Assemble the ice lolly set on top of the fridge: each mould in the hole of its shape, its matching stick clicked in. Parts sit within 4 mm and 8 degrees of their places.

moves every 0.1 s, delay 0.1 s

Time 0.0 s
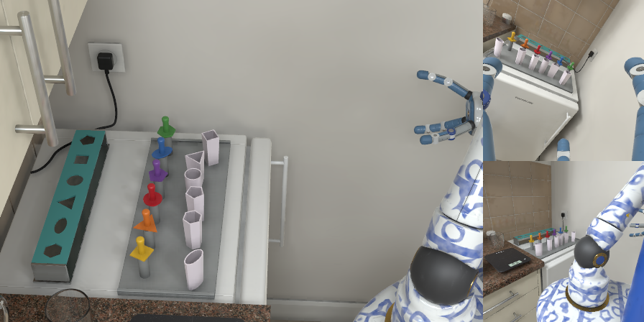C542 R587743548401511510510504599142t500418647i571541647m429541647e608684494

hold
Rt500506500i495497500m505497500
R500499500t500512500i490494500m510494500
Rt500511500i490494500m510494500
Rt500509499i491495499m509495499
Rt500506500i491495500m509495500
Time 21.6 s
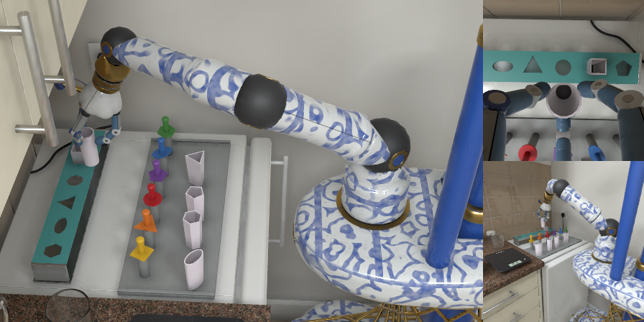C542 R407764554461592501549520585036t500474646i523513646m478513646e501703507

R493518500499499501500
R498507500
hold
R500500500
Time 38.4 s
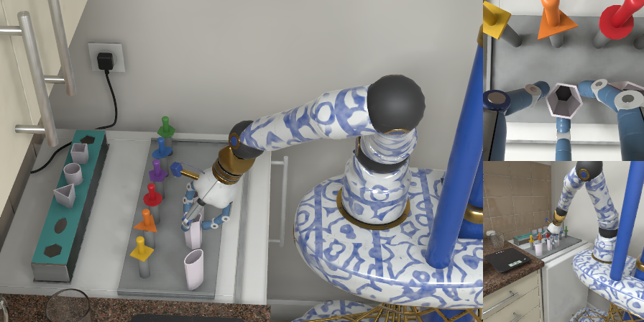C542 R467788516454589502548523585039t500473647i524514647m476514647e555686483

Rt500502499i498499499m502499499
Rt500505498i493496497m506497498
Rm506496497
R500498500
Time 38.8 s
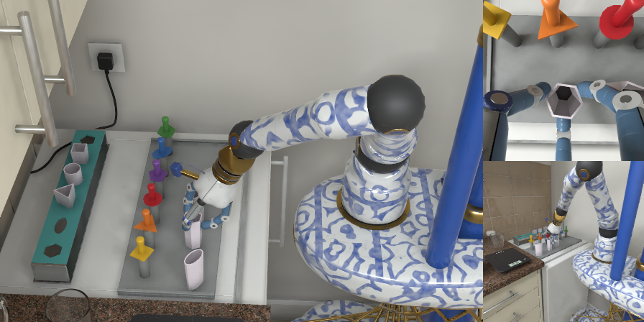C542 R467788516454589502548523585035t500475647i522513647m477514647e555686483

R499489500
R499478500
R496463499500498499500
R492451498e516503494
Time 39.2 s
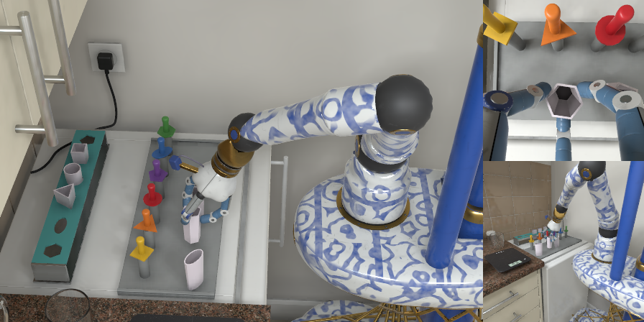C542 R467783516454589501548523585035t500475647i522513647m477513647e557686483

R484447497500498499500e506504494
R475451495500497499500e492503497
R461463494500497499500
R451475491500498499500
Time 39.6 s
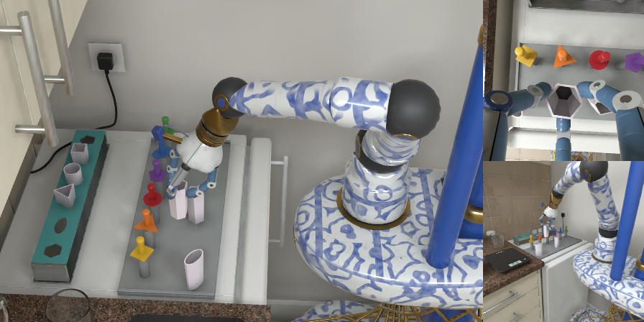C542 R459761514456590500544522587035t500475647i522513647m477513647e560687481

R445487490500498499500
R444495489500497500500
R442499489499497500500
R442500488499497501500
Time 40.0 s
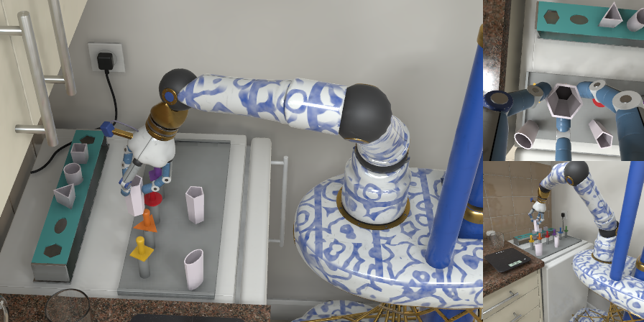C542 R437756510458591499542520588035t500475647i522513647m477513647e542690482

R442502489499497501500
R443505489499497501500
R446515490499497500500
R453525491
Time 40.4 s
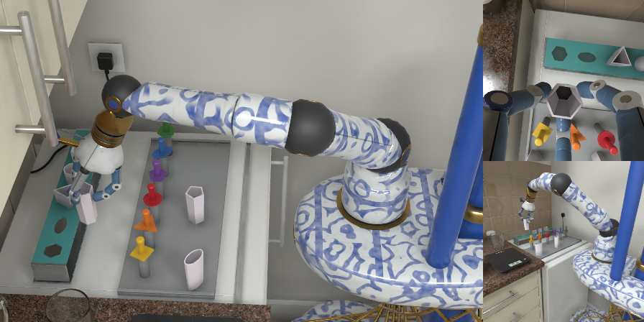C542 R413757505459591498539520590035t500475647i522513647m477513647e520700485

R468531494499498501500
R483531496499497501500
R494519499
R498507500
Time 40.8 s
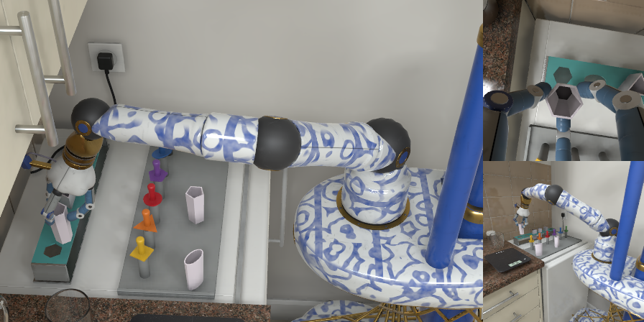C542 R402770502460592496536520591035t500475647i522513647m477513647e507711488

R500501500499500501500
R500500500
R499500500
R492502499500501501500
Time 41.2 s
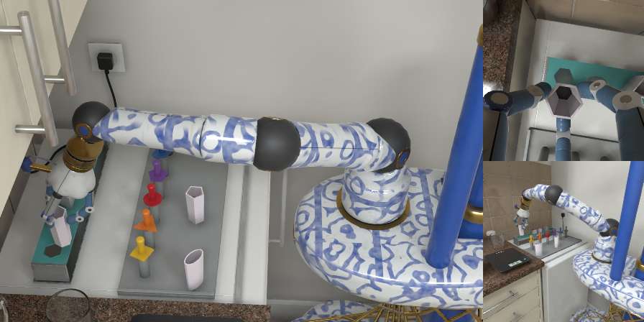C542 R401770502459591495536521591035t500475647i522513647m477513647e507711488

R484505498
R484509498500501501500
R489510498
R495512499
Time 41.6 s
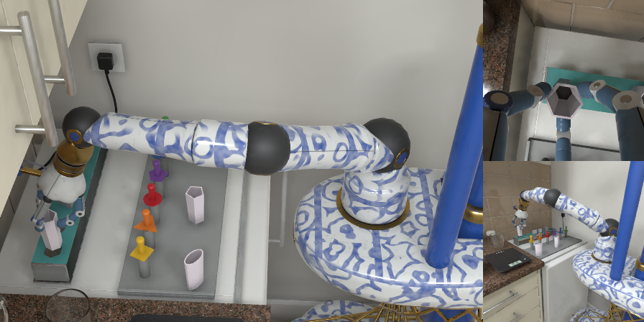C542 R396772502459591496537521591035t500475647i522513647m478513647e503715490

R498515500500500501500
R500521500
R500525500
R500525500
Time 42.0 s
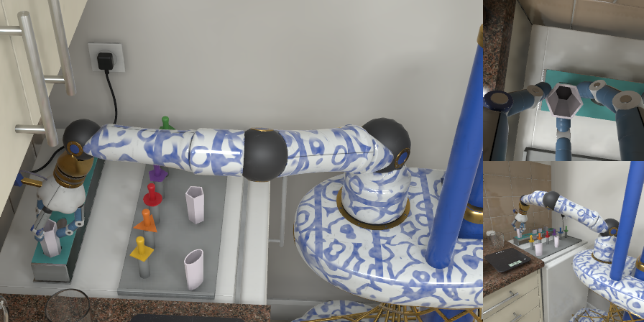C542 R395780501458591496537521590035t500475647i522513647m477513647e502718489

R500521501
R501514500
R501508500
hold
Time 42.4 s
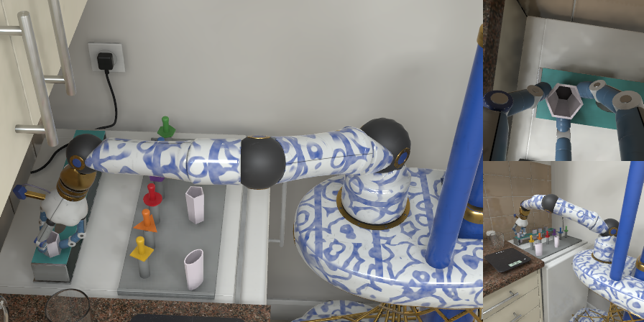C542 R395788502458591496537521590035t500475647i522513647m478513647e501722488

R500501500
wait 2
Rt500502499i497498499m503499499
Rt500501500i499500500m500500501
Rt500499500i501501500m499500500
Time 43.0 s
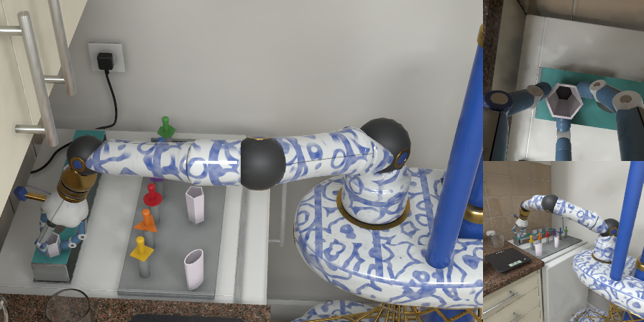C542 R395789502458590496537521590035t500475647i522513647m477513647e501722488

Rt500498500i501501500m499501500
Rt500497500i502501500m498501500
Rt500497500i502501500m497501500
Rt500494500i504502500m495503500
Rm497502500
hold
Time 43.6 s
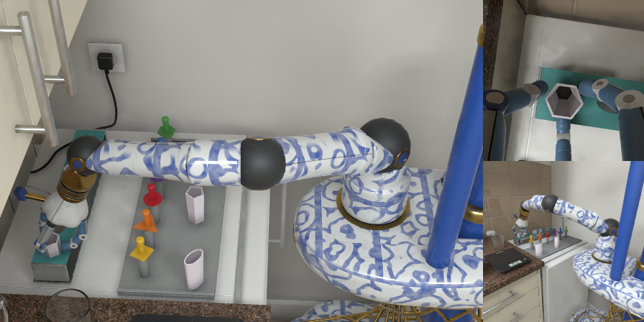C542 R395789502458591496537521590044t500470647i525515647m474515647e501722488

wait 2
Rt500501500
R500499500
R500498500
R500492500
R500481500
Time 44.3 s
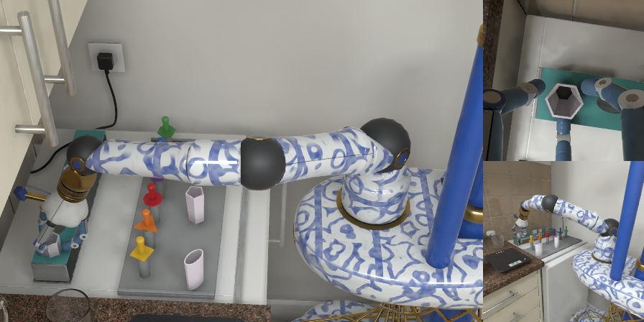C542 R395789502458590496537521590048t500468647i528516647m472516647e501722488

R506470499
R515461497
R528463494500500501500
R540472493
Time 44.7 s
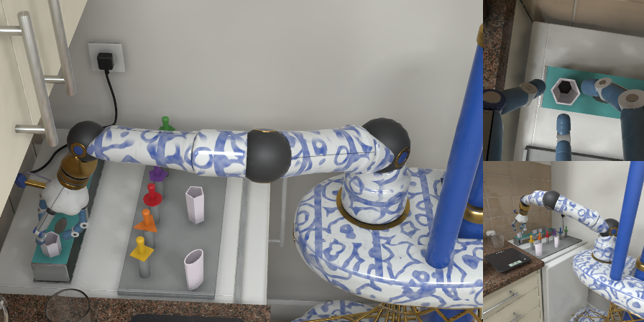C542 R398777501457590496537522590048t500468647i528516647m472516647e504716487

R549482491
R552489490500500500500
R553494490
R553497490
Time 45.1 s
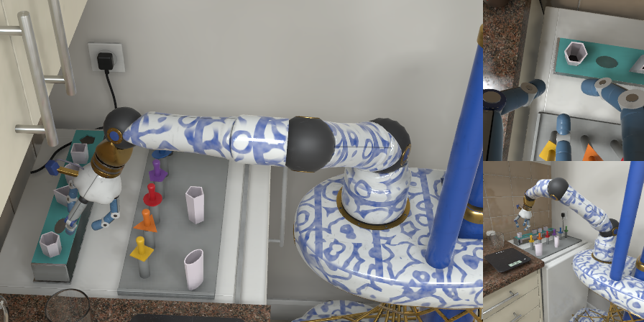C542 R414769498456590495536523590048t500468647i528516647m472516647e523703480

R553499490
R554500491501500500500
R554502491
R554504490500500500500
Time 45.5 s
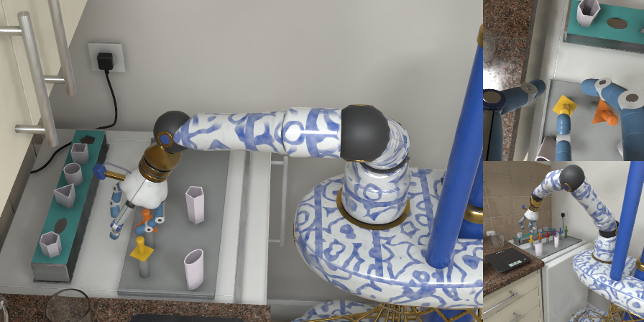C542 R438768494454589495536523590048t500468647i528516647m472516647e544694476

R552508490
R551512490
R544517492501500500500
R531522495
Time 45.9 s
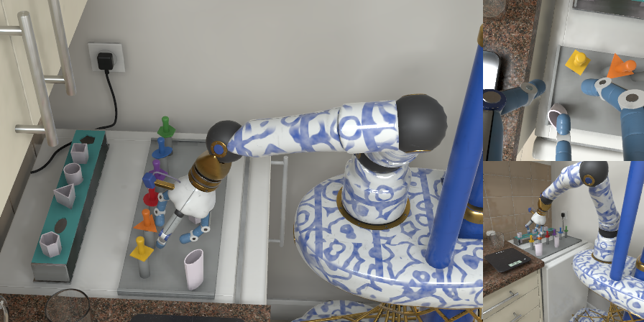C542 R460771490454588495536524590048t500468647i528516647m472516647e565690477

R517519498
R506510499
hold
hold
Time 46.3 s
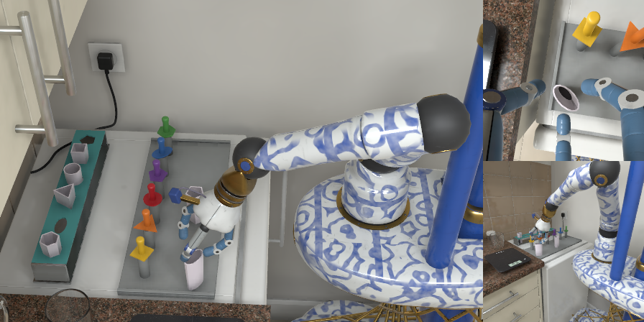C542 R469778488453588495535524590048t500468647i528516647m472516647e572691477

hold
R500506500
R500513499
R500518500
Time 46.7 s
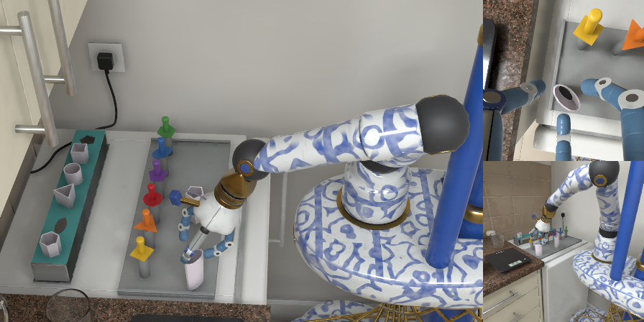C542 R469779488454588495535523591048t500468647i528516647m472516647e572691476

R500520500
R501518500
R501513500
R500506501
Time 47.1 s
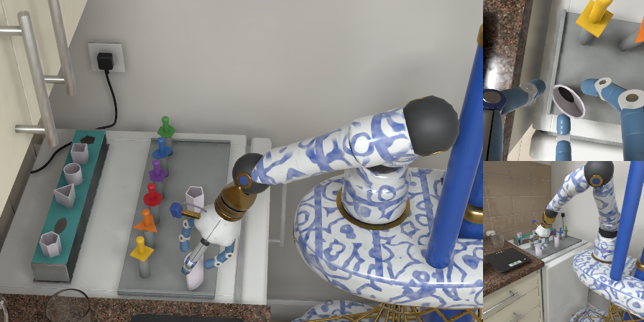C542 R469787488454589495536523591048t500468647i528516647m472516647e568691476

hold
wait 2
Rt500506500i495497500m505497500
hold
Rt500506500i494497500m505497500
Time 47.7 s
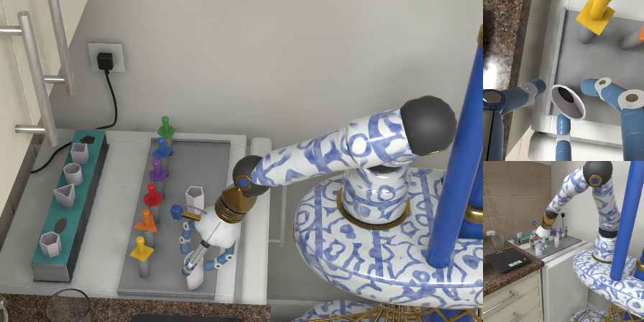C542 R469788488454588495536523590048t500468647i528516647m472516647e567691476

Rt500506500i494497500m505497500
Rt500506500i494497500m505497500
Rt500506499i494497499m505497499
Rt500504498i495497498m504497498
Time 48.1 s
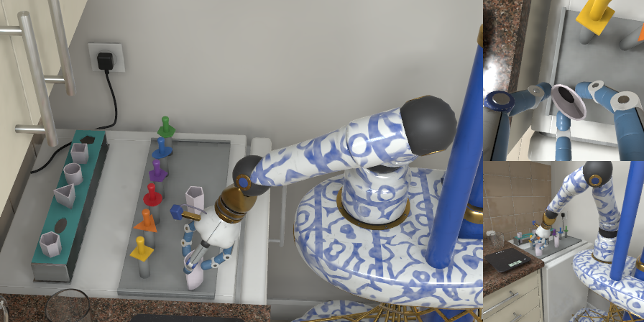C542 R469788488454588495536523590032t500477647i521512648m479513647e567691476

Rt500505497i493495496m507496496
R500495500m507497497
R500485500500498500500m506498498
R498471500500495500500i494496497m505499498
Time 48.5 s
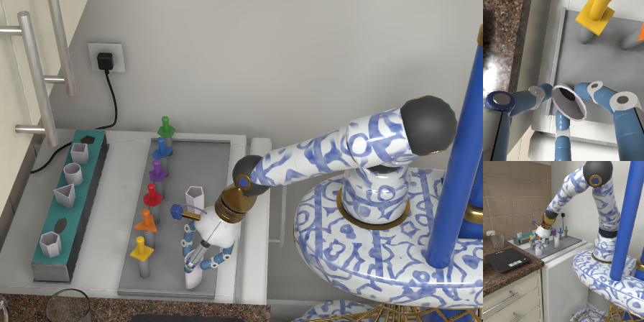C542 R469788488454588495536523590029t500478647i520512647m480511646e567691476

R495458503500493499500t500503499i496497498m504500499
R490451506500491499500i495496498
R483451509500490499500
R473457514501490499500t500504498i493495497m505499498
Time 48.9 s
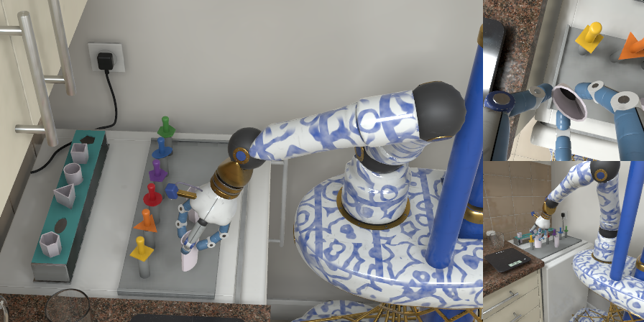C542 R467772489455589491527523593029t500478646i520512647m480511646e570686481

R463467519501491499500
R456479522500491499500t500503499i494496498m504499499e454491518
R453489525500491499500i495496498m503500499e447496517
R452496525500490499500m504500499e445502516
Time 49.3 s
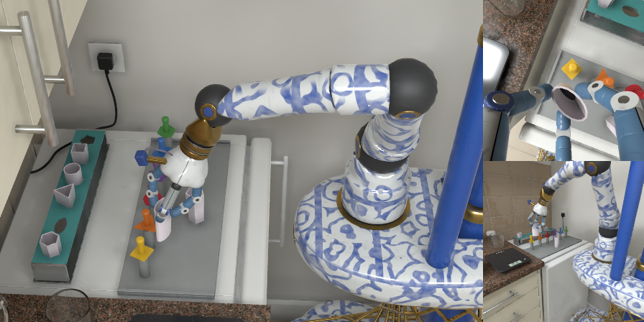C542 R453757496458590486514522597029t500478646i520512647m481511646e557681489

R451500525500490500500t500504499i493495497e444509514
R451502525500491500500m505499498
R451504526500491500500
R451506526499490500500i494495497
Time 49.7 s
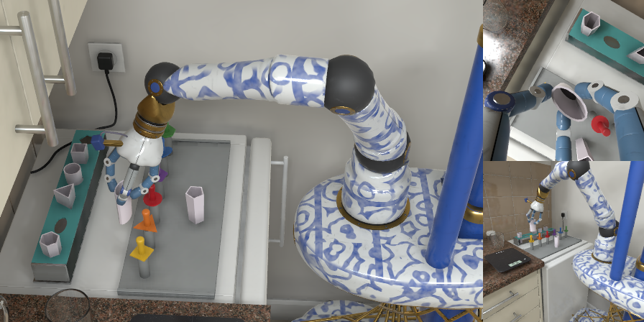C542 R433757506463591481501521598029t500478646i520512647m481511646e533685494

R451508525499490501500
R452513524500491501500
R454518523500491500500
R462523520499491500500e457538525
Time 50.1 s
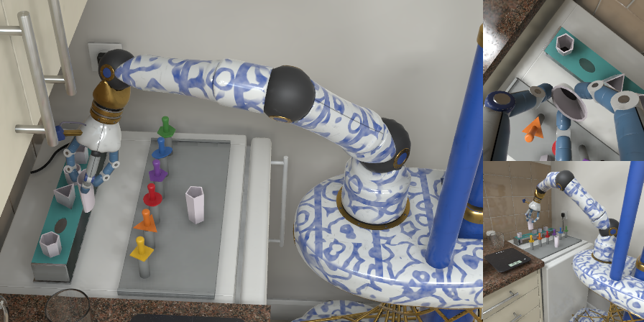C542 R413760517467591477488520597029t500478647i520511646m481511646e510696502

R474527514499491501500e469532517
R486523506500494501500
R495512501500497501500
Rt500503499i494496498m503500499
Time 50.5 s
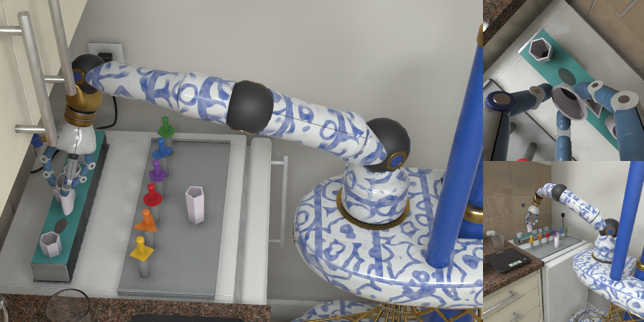C542 R401769523471592473477520595029t500478647i520511646m481511646e496710510

R500500500i495497498m502500500
hold
R497501497499501500500i494496498
R491503491498501499500m503500499
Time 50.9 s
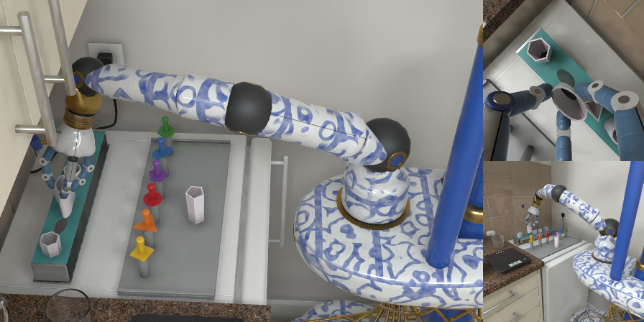C542 R401770523470592473476520595029t500478647i520512647m480512647e495710511

R488506489498501498500
R490510491
R495512494499500499500e494514498
R498514497e495512496
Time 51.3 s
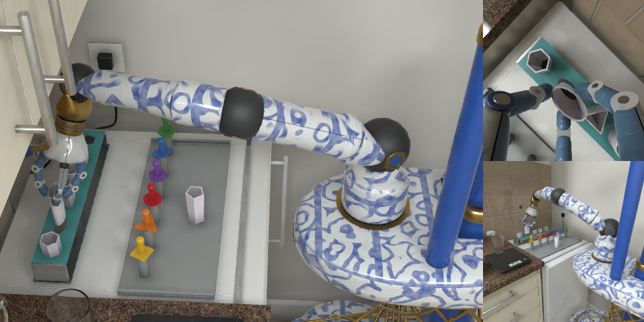C542 R397773519472592471477523595029t500478647i520512647m480512647e492714512

R499518500e497509495
R500523501
R501526500
R500524500
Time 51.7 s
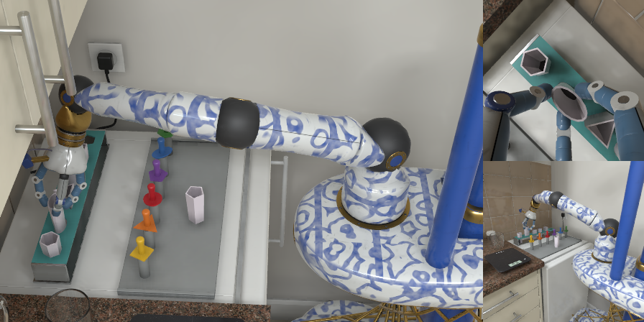C542 R396779518472592471477523595029t500478647i520512647m480512647e491719510

R500517500
R500511500
R500506500
hold
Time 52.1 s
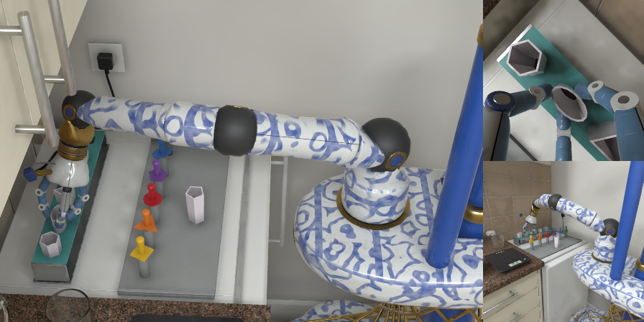C542 R396788518472592471477523594029t500478647i520512647m480512647e490722509

hold
hold
Rt500501500i497498499m502500500
Rt500499500i499500500m501500500
R500500500i501501500m499501500
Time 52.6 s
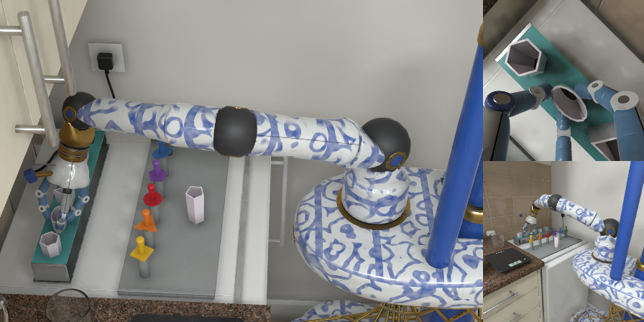C542 R396789518472592471477523595029t500478647i520511647m480512646e490722509

Rt500499500i501501500m498501500
Rt500498500i502501500m497502500
Rt500497500i502501500m497502500
Rt500491500i507504500m493504500
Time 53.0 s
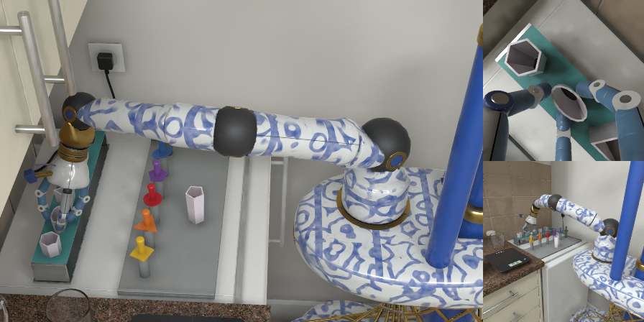C542 R396789518472592471477523595034t500476647i523513647m478513647e490722509

hold
hold
hold
hold
hold
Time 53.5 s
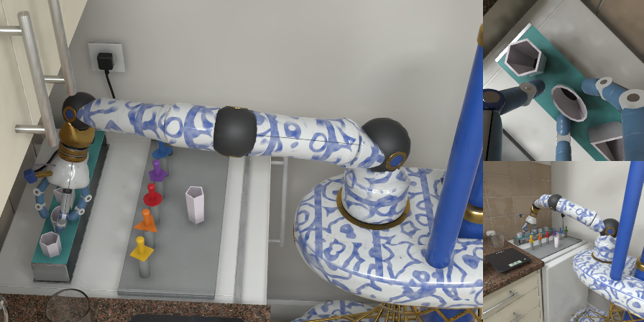C542 R396789518472592471477523595049t500467647i529516647m472516647e490722509

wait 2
R500499500
R500498500
R501492500
R501481500
R506470501500503500500
R516464504500508501500
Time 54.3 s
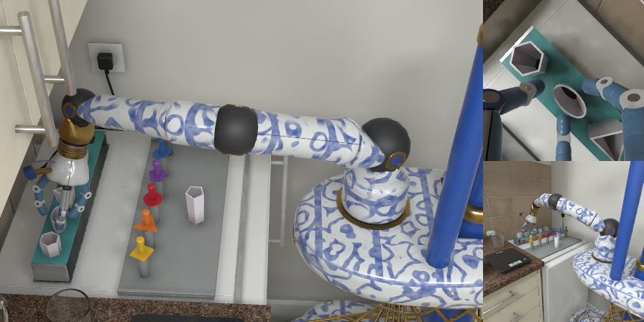C542 R397785518472592471477523595050t500467647i529516647m472516647e490720509

R530465507500511501500
R541473510501513501500
R548483512501513501500
R551490512501513501500
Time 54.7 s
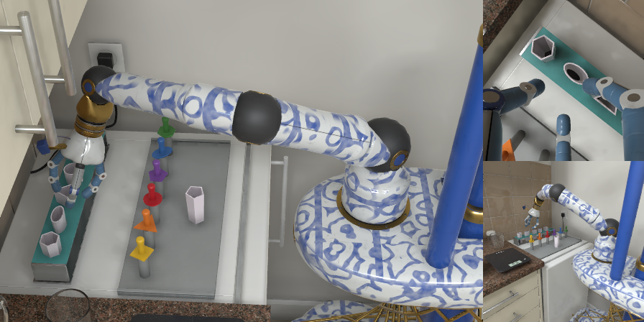C542 R405773520467591474488523597050t500467647i529516647m472516647e501707501

R552494513500513500500
R552496513501514500500
R552498513501514500500
R553499513501513500500
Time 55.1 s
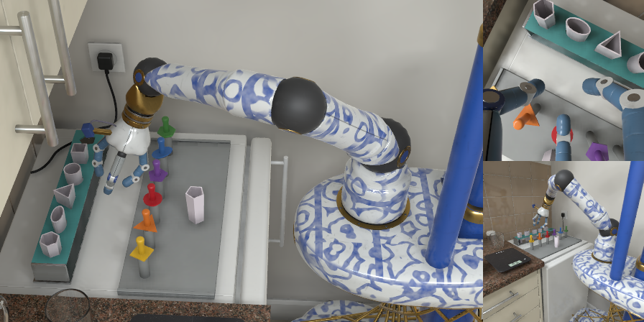C542 R428768527460590482509523597050t500467647i529516647m472516647e519694493

R552500514501513499500
R552501513501514500500
R547503511501513500500
R538506509501512500500
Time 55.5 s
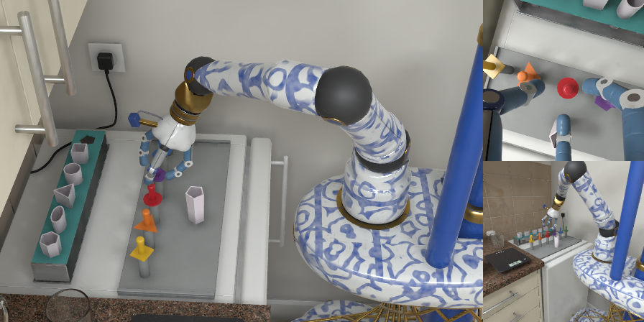C542 R450768533456589491527523593050t500467647i529516647m472516647e537686489

R524506507501509499500
R511503504
hold
hold
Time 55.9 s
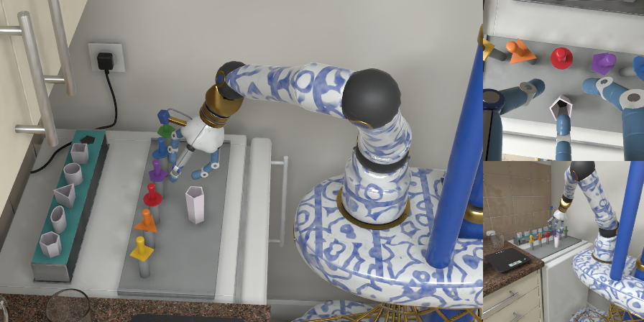C542 R461770536454589496538523589050t500467647i529516647m472516647e545685486

R500500500500500500500
hold
hold
hold
R501497499
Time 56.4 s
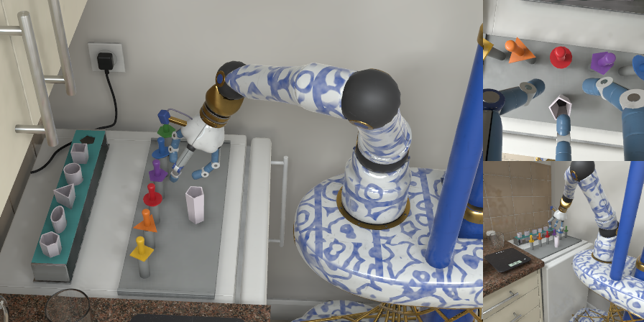C542 R461770536455589496538523589050t500467647i529516647m472516647e545685486

R502493498501500501500e509498501
R503489497501500502500e515494503
R504485497501500503500e520492506
R505481497501500503500e525490508
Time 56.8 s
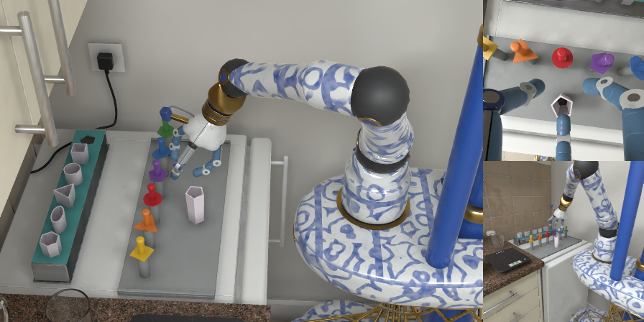C542 R462767535453588497538523590050t500467647i529516647m472516647e549684486

R507479496500500503500e528488512
R508479497500501504500e530487516
R508480499499501504500e531486522
R508482500499501503500e530485527
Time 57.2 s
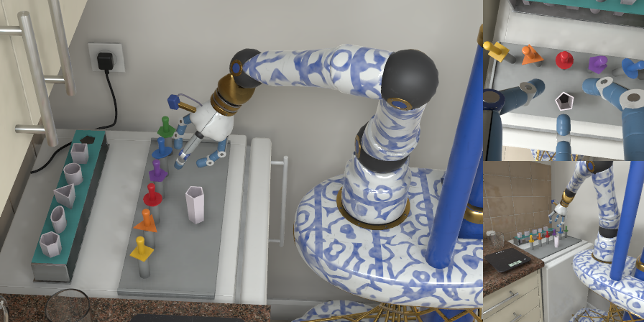C542 R464759534449586498537524590050t500467647i529516647m472516647e560680491

R508486502498501503500e527486531
R507491503498501502500e523486535
R506496505498501501500e518488538
R503502505497501500500e511489540
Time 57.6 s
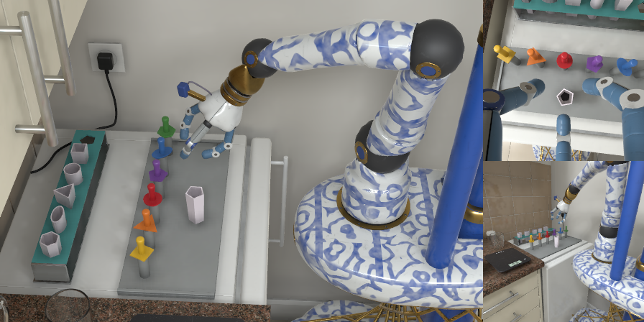C542 R468753535445583496537529588050t500467647i529516647m472516647e572674504

R502508505497501499500e504490539
R500514504498501497500e497492537
R499518503500500497500e492494533
R498521502500500497500e488496529
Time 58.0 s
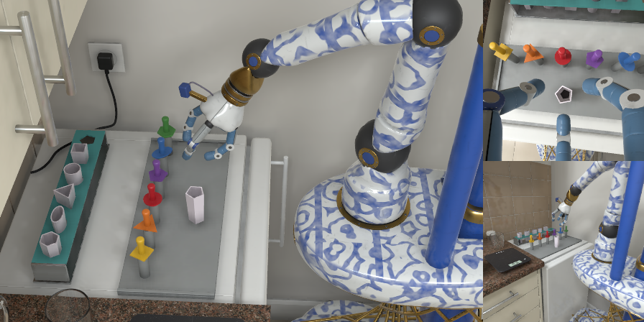C542 R469757537447584494539531587050t500467647i529516647m472516647e574669520

R498522500501499497500e485496524
R498522499501499496500e483498519
R498521499502499496500e483499514
R499519499502499497500e484500510
